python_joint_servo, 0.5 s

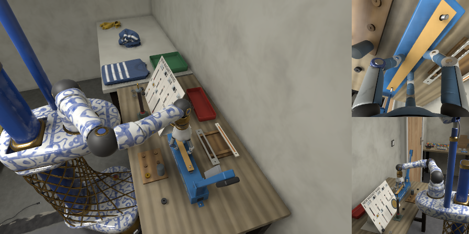R joints 74 89 82 102 -91 83 29, 488 -193 849, 0 -1 -100, 100 0 0, 49, tips 0 -21 147, 32 19 147, -33 20 148. Torso joints 582. Base. Camera 295 -780 1642, 20 70 -69, 96 -29 -2
arm.servo_j([1.287, 1.554, 1.439, 1.788, -1.589, 1.444, 0.505])
arm.gripper.move(0.049)
arm.move_thumb(0.000, -0.021, 0.147)
arm.move_index(0.032, 0.019, 0.147)
arm.move_middle(-0.033, 0.020, 0.148)
torso.move(0.582)
base.move(0.000, 0.000, 0.000)

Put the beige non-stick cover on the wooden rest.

arm.servo_j([1.288, 1.509, 1.463, 1.809, -1.563, 1.461, 0.522])
arm.gripper.move(0.034)
arm.move_thumb(0.000, -0.017, 0.145)
arm.move_index(0.030, 0.017, 0.147)
arm.move_middle(-0.031, 0.017, 0.148)
